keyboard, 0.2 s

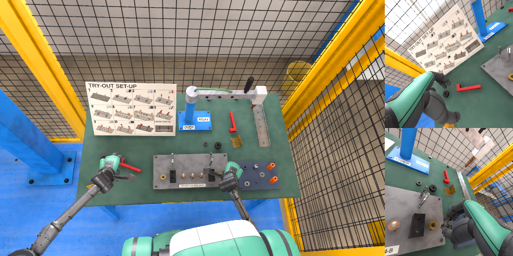R 265 1249 380, 1 100 0, 45 -1 89, 12, tips 15 33 124, 23 62 126, 7 59 125, -10 43 56, -22 42 51. L -230 1165 360, 1 100 1, 5 1 -100, 68, tips 15 -6 124, 24 -88 125, 6 -89 125, -10 -40 66, -22 -39 60. Base. Camera 1336, 7 89 44, 100 -8 0

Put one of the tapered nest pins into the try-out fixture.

R> a12 f12 w3 x12
